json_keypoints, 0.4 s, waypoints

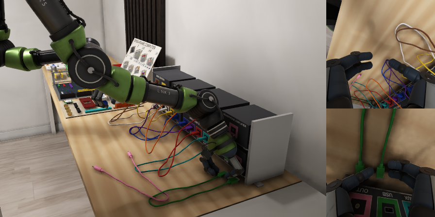R 605 -343 780, 7 2 -100, -38 93 -1, 28, tips 0 -22 129, 12 23 130, -12 23 131. L 383 110 896, 2 -3 -100, 87 49 0, 32, tips 0 25 130, 12 -24 131, -12 -24 131. Base. Camera 114 -978 1305, 39 85 -36, 91 -42 0
{"right": {"points": [597.4, -345.2, 899.9, 614.5, -364.7, 780.3, 596.3, -320.4, 780.1], "thumb": [0.0, -22.4, 128.6], "index": [11.5, 22.5, 130.2], "middle": [-11.5, 22.6, 130.6]}, "left": {"points": [380.4, 113.5, 1015.9, 405.2, 123.2, 896.0, 360.0, 97.6, 895.9], "thumb": [0.0, 25.0, 129.9], "index": [11.5, -24.4, 130.8], "middle": [-11.5, -23.6, 131.0]}, "base": [0.0, 0.0, 0.000]}

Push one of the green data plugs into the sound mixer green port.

{"right": {"points": [597.2, -345.2, 896.6, 613.5, -362.9, 777.0, 596.5, -321.3, 776.9], "thumb": [0.0, -19.8, 130.3], "index": [11.5, 18.3, 130.9], "middle": [-11.5, 17.6, 130.6]}, "left": {"points": [381.6, 113.3, 1015.5, 406.1, 123.0, 895.6, 361.4, 97.7, 895.4], "thumb": [0.0, 25.1, 129.9], "index": [11.5, -24.5, 130.7], "middle": [-11.5, -23.8, 130.9]}, "base": [0.8, 0.0, 0.001]}
